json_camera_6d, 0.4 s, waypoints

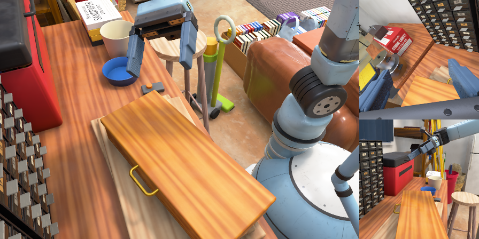R -36 -95 457, -9 95 -30, -89 6 45, 94. Camera 671, 1 -65 -76
{"arm": {"position": [-0.036, -0.095, 0.457], "rotation": [-0.444, -0.307, -0.842, -0.891, 0.057, 0.449], "gripper": 0.094}}

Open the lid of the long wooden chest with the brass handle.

{"arm": {"position": [-0.039, -0.081, 0.462], "rotation": [-0.381, -0.240, -0.893, -0.923, 0.039, 0.383], "gripper": 0.054}}
